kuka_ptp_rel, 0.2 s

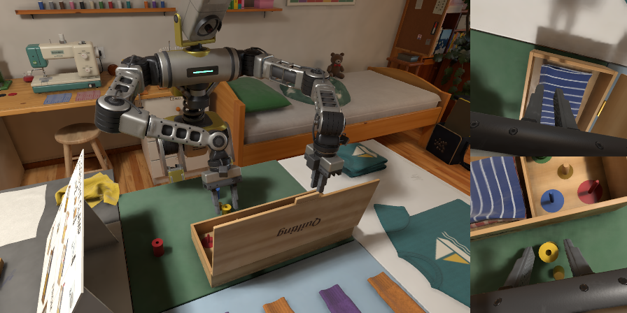R joints 86 23 -106 98 -121 68 -96, 495 -58 40, 39 1 -92, 1 -100 0, 48. L joints 88 26 -90 57 -91 88 -58, 582 200 111, 0 0 -100, 100 1 0, 17. Torso joints 392. Base. Camera 1121 -311 648, -77 34 -53, 39 92 3

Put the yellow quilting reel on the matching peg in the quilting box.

R: PTP_REL {A1 0.01, A2 -0.30, A3 -0.03, A4 -0.28, A5 0.14, A6 0.30, A7 0.12}
L: PTP_REL {A1 -0.01, A2 -0.02, A3 0.00, A4 -0.07, A5 0.01, A6 0.00, A7 -0.05}
